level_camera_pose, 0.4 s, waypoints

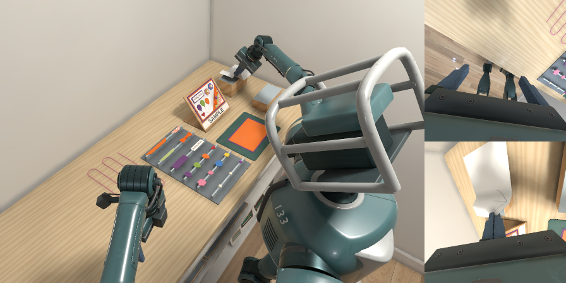R 133 794 1225, -42 86 28, 71 51 -49, 0. L -132 691 365, 0 100 0, 29 0 96, 110. Base. Camera 920, 2 71 70, 100 -2 0
R533698556458586528571551451000 L467673341500600500529500596110 B500500500

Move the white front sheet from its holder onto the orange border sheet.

R538679556458586529571551451000
